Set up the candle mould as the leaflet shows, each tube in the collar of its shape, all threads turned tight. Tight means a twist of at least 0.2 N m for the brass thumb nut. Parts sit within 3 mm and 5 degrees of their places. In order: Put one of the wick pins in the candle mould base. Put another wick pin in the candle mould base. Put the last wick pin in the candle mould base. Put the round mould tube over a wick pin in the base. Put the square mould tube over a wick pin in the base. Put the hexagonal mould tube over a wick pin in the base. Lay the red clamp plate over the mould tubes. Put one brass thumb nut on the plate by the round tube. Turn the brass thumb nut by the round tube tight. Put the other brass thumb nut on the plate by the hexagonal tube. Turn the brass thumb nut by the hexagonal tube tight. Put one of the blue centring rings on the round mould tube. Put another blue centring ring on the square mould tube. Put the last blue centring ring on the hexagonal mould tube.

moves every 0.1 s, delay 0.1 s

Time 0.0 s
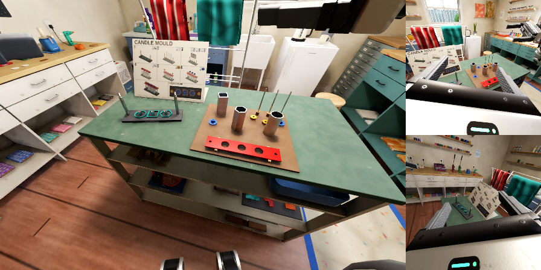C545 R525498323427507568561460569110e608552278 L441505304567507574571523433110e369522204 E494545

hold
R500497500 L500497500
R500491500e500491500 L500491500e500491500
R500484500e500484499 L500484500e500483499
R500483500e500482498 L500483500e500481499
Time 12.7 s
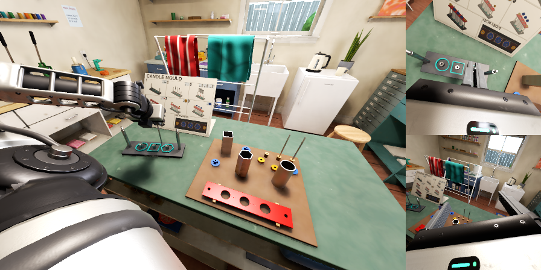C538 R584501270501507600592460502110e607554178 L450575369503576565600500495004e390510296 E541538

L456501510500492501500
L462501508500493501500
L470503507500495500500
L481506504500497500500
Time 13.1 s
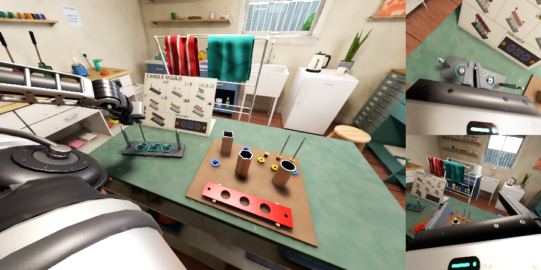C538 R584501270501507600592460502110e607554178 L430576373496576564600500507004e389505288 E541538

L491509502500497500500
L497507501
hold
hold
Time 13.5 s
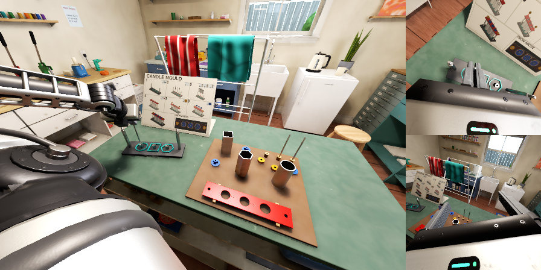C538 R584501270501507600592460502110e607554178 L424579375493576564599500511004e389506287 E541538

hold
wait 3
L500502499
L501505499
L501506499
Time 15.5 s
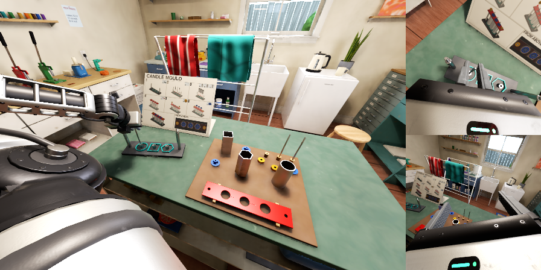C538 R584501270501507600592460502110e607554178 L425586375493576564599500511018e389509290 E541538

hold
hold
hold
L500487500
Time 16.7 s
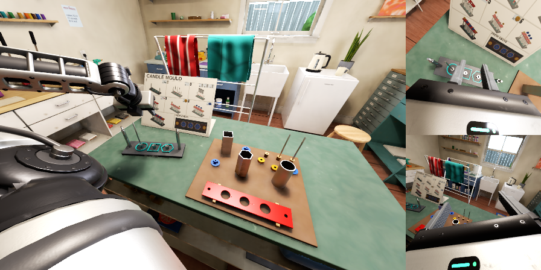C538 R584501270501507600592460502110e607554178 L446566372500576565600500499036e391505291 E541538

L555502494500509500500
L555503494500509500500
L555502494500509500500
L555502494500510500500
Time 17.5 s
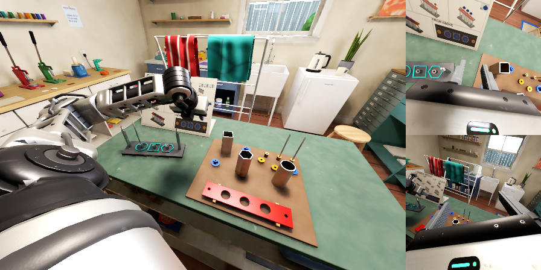C538 R584501270501507600591460502110e607554178 L495568366518577562596500472036e412544328 E541538

L556502492500510500500
L555502492501510500500
L555501493501509500500
L556501493500509499500e547504508
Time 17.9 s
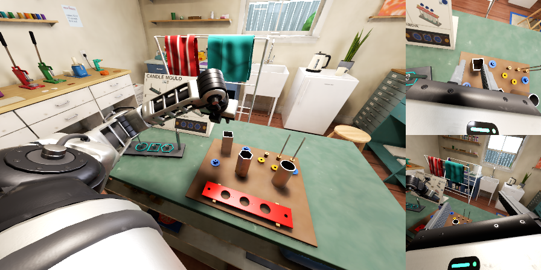C538 R584501270501507600591460502110e607554178 L519568362526576559591501458036e437558336 E541538

L555502493500509499500e541494507
L554502493500510499500e540493504
L554501493500510499500
L555502493500509500500
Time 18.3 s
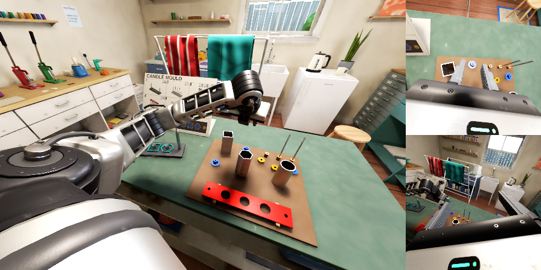C538 R584501270501507600592460502110e608554178 L544569358535577554584500446036e457557338 E541538

L555502493500509500500
L553502493500509499500
L550502494500509499500
L545502495500508499500
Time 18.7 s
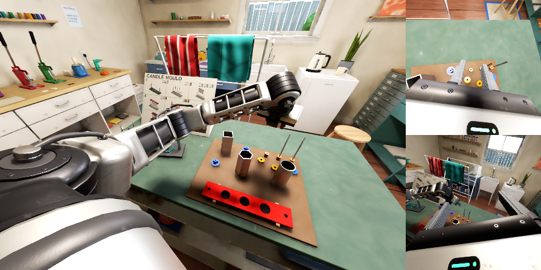C538 R584501270501507600592460502110e607554178 L567570355541577549576501435036e476556335 E541538

L537503495499507499500
L522507497499505499500
L510510499500503499500
L503508501
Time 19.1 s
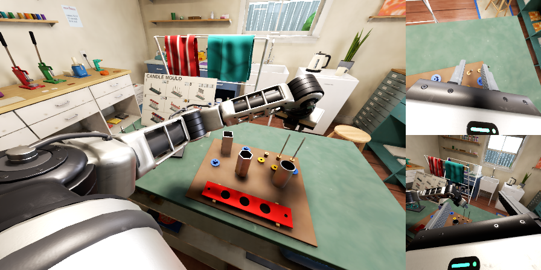C538 R584501270501507600592460502110e607554178 L581572353546577545570500428036e488554332 E541538

hold
hold
hold
hold
L500509500
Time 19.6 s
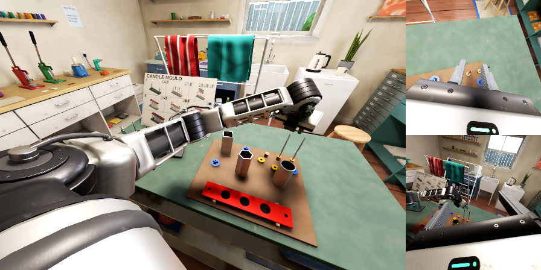C538 R584501270501507600592460502110e607554178 L581573353546577545569500428036e488555331 E541538

L500517500
L500521500
L501521501
L500518501
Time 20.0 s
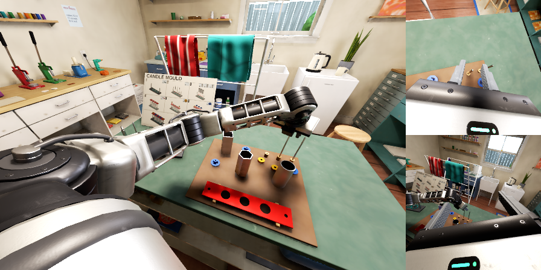C538 R584501270501507600592460502110e607554178 L581579353546577545569500428036e487558331 E541538

L500514500
L500511500
L500508500
hold
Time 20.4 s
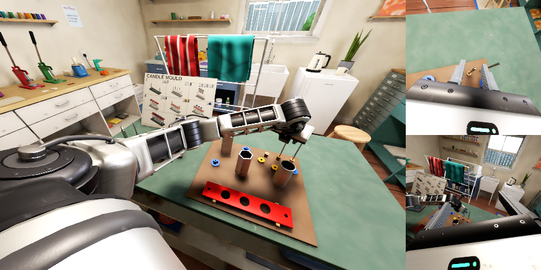C538 R584501270501507600592460502110e608554178 L581586353546577545569500428036e486561330 E541538

hold
L500500500
hold
L500500500500500500464
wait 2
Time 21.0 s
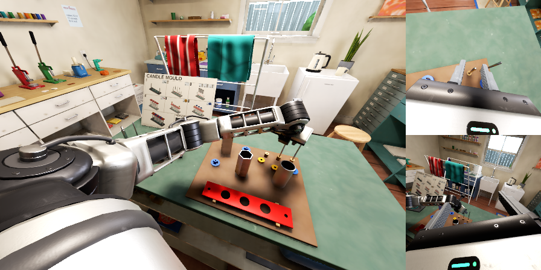C538 R584501270501507600592460502110e607554178 L581587353546576545569500428036e486561330 E541538

hold
hold
hold
L500491500
L500481500
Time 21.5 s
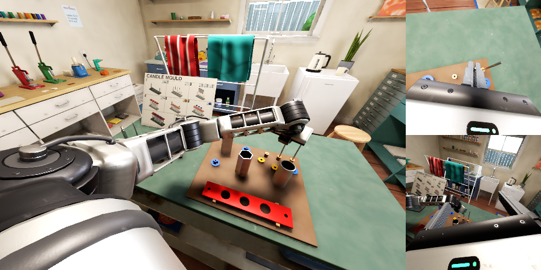C538 R584501270501507600592460502110e607554178 L581587353546576545569500428004e486561330 E541538

L500473500
L497470502
L482475511500498500500
L466484521500494500500
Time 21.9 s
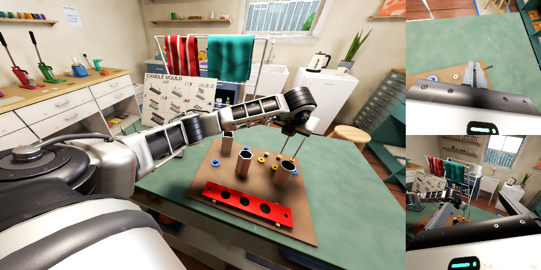C538 R584501270501507600592460502110e607554178 L581576353546576545569500428004e487556331 E541538

L457493527500493500500
L455500529500492500500
L454502529500492500500
L453502529500492500500
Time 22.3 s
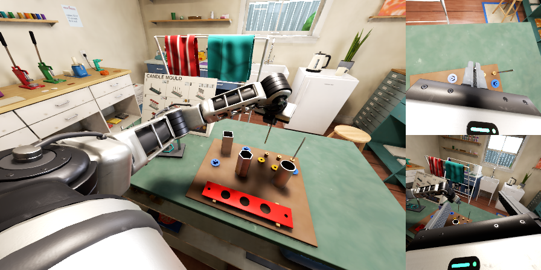C538 R584501270501507600592460502110e607554178 L564572364542576549576500435004e473556336 E541538

L453501529500492500500
L453501528500492500500
L451502525499492500500
L450502522500492500500
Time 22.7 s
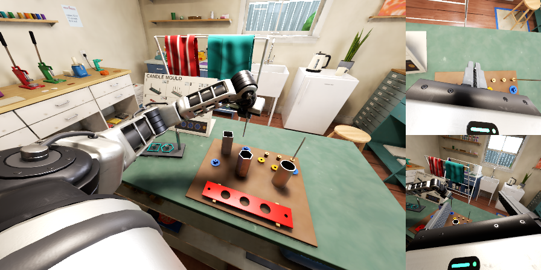C538 R584501270501507600592460502110e607554178 L543573377536576554583500445004e456556339 E541538

L449502518500492501500
L447501515500492501500
L446501511500492500500
L446502506500492500500
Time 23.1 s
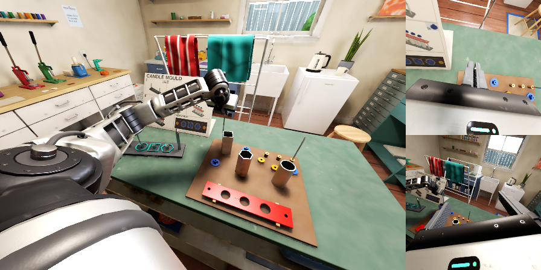C538 R584501270501507600592460502110e607554178 L523574385530576557589500454004e438554337 E541538

L446502501500492500500
L446501498499492500500
L446501494499492501500
L446502490500492501500
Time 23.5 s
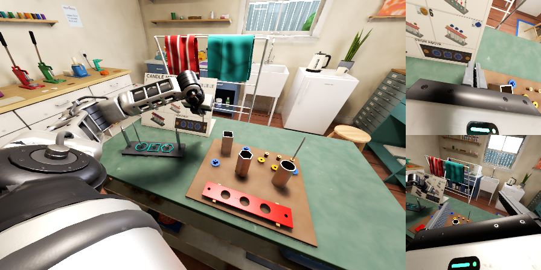C538 R584501270501507600592460502110e607554178 L496574388522576561594499467004e417547330 E541538

L447502487500492500500
L448501484500492500500
L448501483500492500500
L448501483499492500500
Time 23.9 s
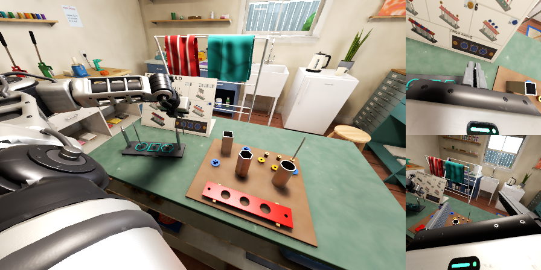C538 R584501270501507600592460502110e608554178 L472575383514576563598500479004e400526317 E541538

L450501485499492500500
L454501486500493500500
L461502488500494501500
L469503490499495501500
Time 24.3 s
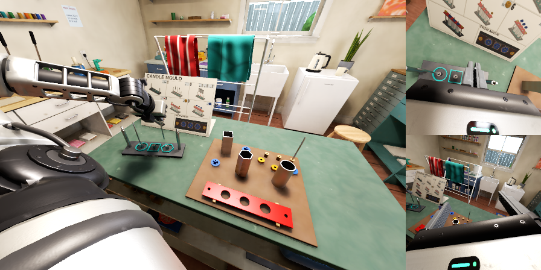C538 R584501270501507600592460502110e607554178 L453576377508576564599499489004e393508300 E541538

L481506494499496500500
L491509497500497500500
L497507499
L499503500
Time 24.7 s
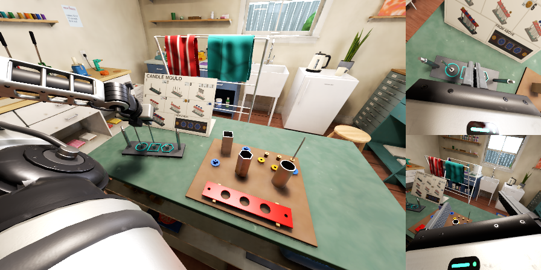C538 R584501270501507600592460502110e607554178 L441578373503577564600499497004e392504294 E541538

hold
hold
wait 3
L500502500
L499505500
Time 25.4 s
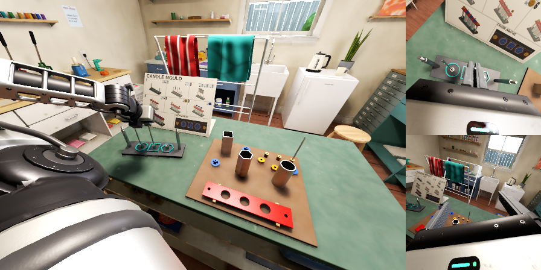C538 R584501270501507600592460502110e607554178 L441579373502577564600500497004e392505294 E541538

L499506500
L500506500
L500507500
L500508500
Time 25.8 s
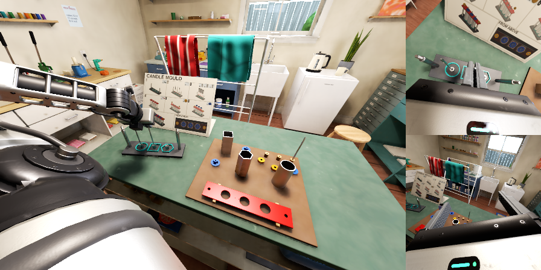C538 R584501270501507600592460502110e607554178 L440582373502577564600500497004e392506295 E541538

L500509500
L500508500
L500504500
hold
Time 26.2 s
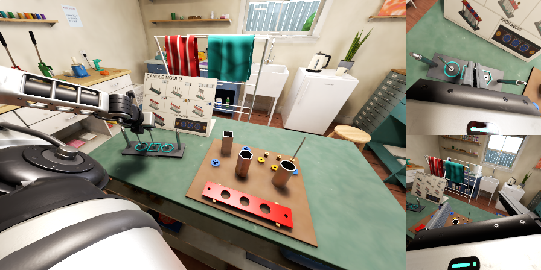C538 R584501270501507600592460502110e608554178 L440585373502577564600500497004e392508297 E541538

hold
L500500500500500500514
hold
hold
hold
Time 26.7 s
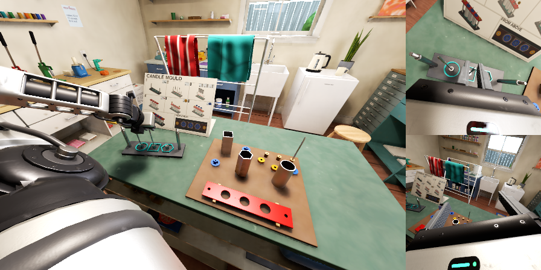C538 R584501270501507600592460502110e607554178 L440585373502577564600500497018e392508297 E541538

hold
hold
L500488500
L501474500
L504461499
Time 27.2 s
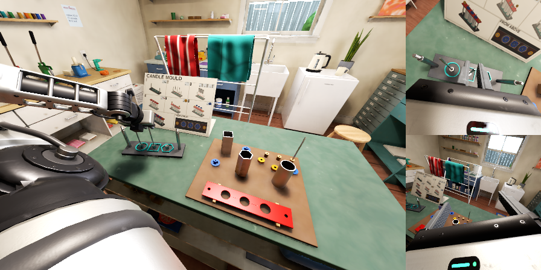C538 R584501270501507600592460502110e608554178 L440582373502577564600500497018e392507296 E541538

L510457498500501500518
L527469496500504500500
L544485495500507500500
L552496494500508500500
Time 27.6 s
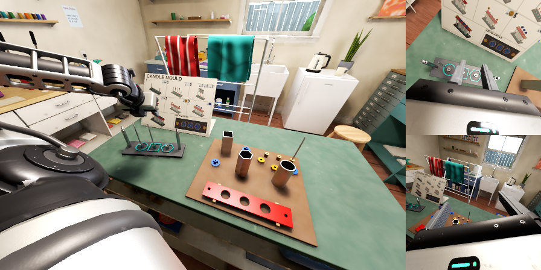C538 R584501270501507600591460502110e608554178 L449566372505576564600500493036e392502293 E541538

L554500493500508500500
L554502492500509500500
L554502493500509500500
L551502494500508500500
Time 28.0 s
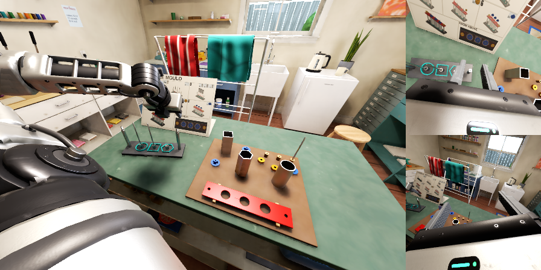C538 R584501270501507600592460502110e607554178 L470566368512577563598500481036e396514309 E541538

L547502494500507499500e533574541
L548502494501507499500e545567535
L553501493501508500500
L555502492500509500500
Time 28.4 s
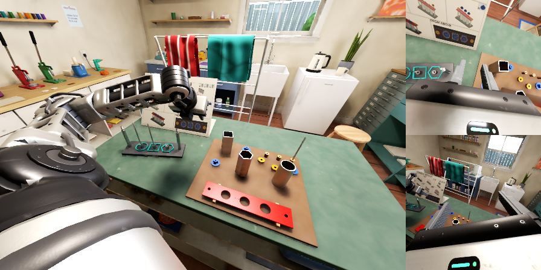C538 R584501270501507600591460502110e608554178 L495567365521576561595500469036e411544327 E541538

L555502491500509500500
L554502491500508500500
L554502492500508499500
L554502492500509499500e544501508
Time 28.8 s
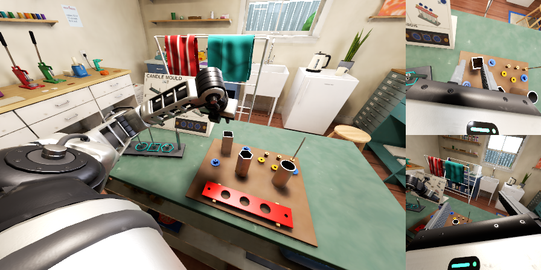C538 R584501270501507600592460502110e608554178 L519568361528577558590500457036e437558336 E541538

L554502492501509500500e541495507
L553502492501509500500
L553502492500509499500
L554502492500508499500
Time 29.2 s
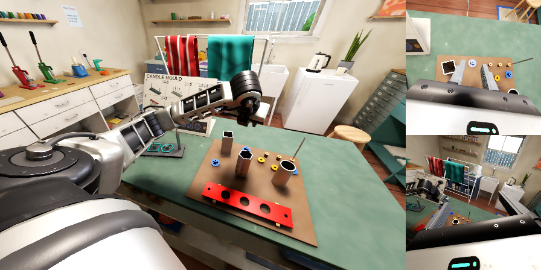C538 R584501270501507600591460502110e607554178 L540569357534576555584501446036e457558338 E541538

L554502492500508499500
L553502492500509499500
L553502492500509499500
L552502492500509499500
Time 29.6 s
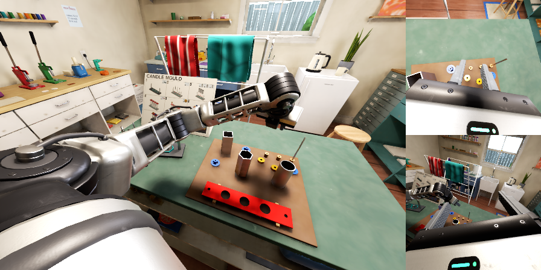C538 R584501270501507600592460502110e607554178 L566570352542576549576501435036e476557335 E541538

L551502492500508499500
L545502493499507499500
L538502495499506499500
L526506497500505499500
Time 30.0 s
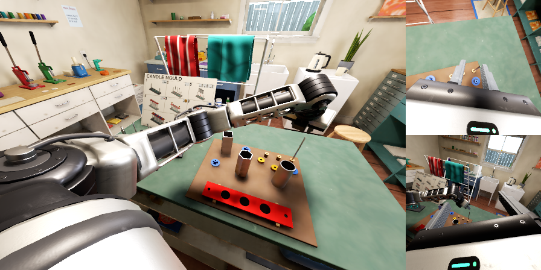C538 R584501270501507600592460502110e607554178 L585570349547577544568500427036e492553329 E541538

L513510498500503499500
L504509500500502499500
hold
hold
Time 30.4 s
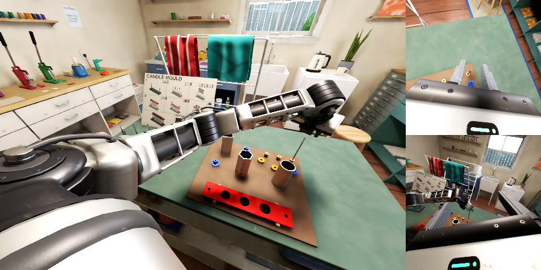C538 R584501270501507600591460502110e607554178 L593573348550576542564500423036e497553326 E541538

hold
hold
L500509501
L501518501
L501522501
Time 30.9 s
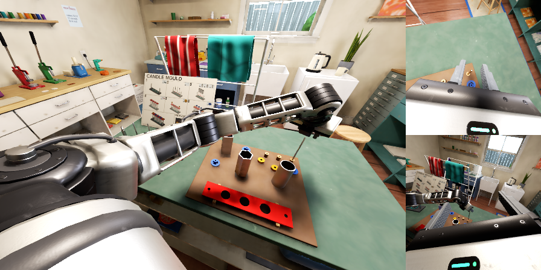C538 R584501270501507600592460502110e607554178 L593576348550576542564500423036e496554326 E541538

L500521501500499500500
L500518500
L500513500
L500510500
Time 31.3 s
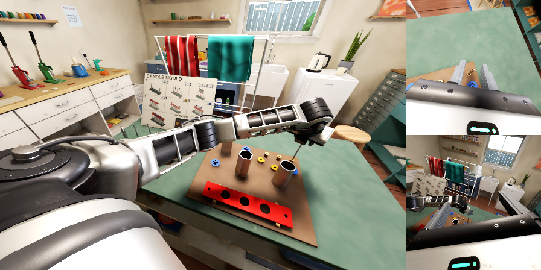C538 R584501270501507600592460502110e607554178 L593584348549576542565500424036e496558325 E541538

L500508500
L500505500
hold
hold
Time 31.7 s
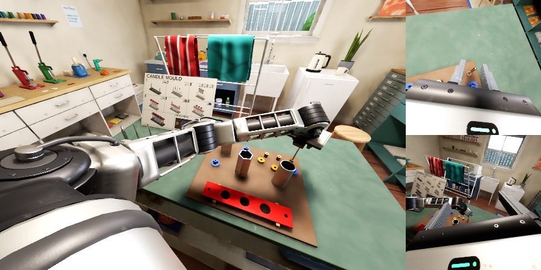C538 R584501270501507600592460502110e607554178 L593587348549576542565500424036e495560325 E541538

L500500500500500500464
hold
hold
hold
hold
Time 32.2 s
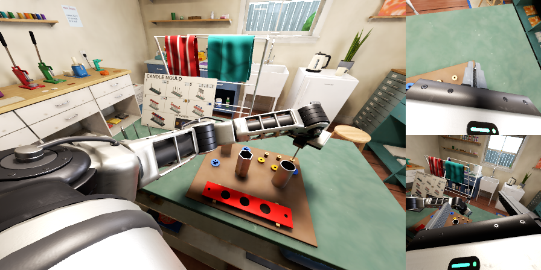C538 R584501270501507600592460502110e607554178 L593587348549576542565500424004e495560325 E541538

hold
L500491500
L500481500
L500474500
L497471500
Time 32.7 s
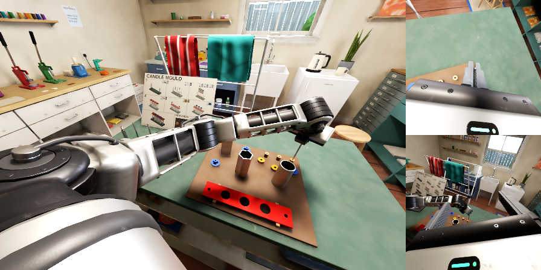C538 R584501270501507600592460502110e607554178 L593582348549576542565500424004e496558325 E541538

L484470500500498500500
L468472501500496500500
L457477502500495500500
L452483501499494501500
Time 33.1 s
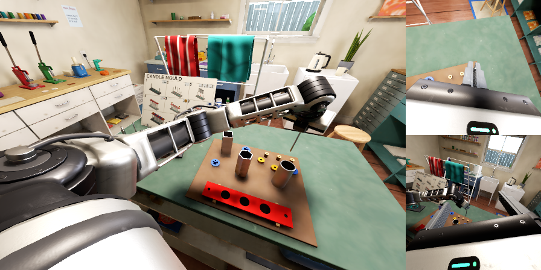C538 R584501270501507600592460502110e607555178 L584569348548576544568500426004e492554329 E541538

L450486501499493501500
L449485501500493501500
L449486501500493501500e462493513
L449486501500493500500e462490511
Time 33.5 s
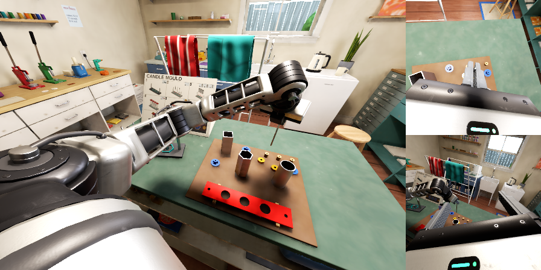C538 R584501270501507600592460502110e607554178 L562562349543576549575500433004e477554336 E541538

L449487502500493501500e459486510
L448488503499493501500e458486507
L448489505499493500500e457489503
L448490506499493500500
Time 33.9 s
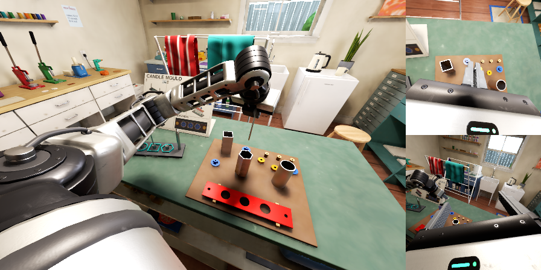C538 R584501270501507600592460502110e607555178 L539556351538576553581500441004e459548341 E541538

L448492507500493501500
L448493508500493501500
L448494510499493501500
L448495511499494500500
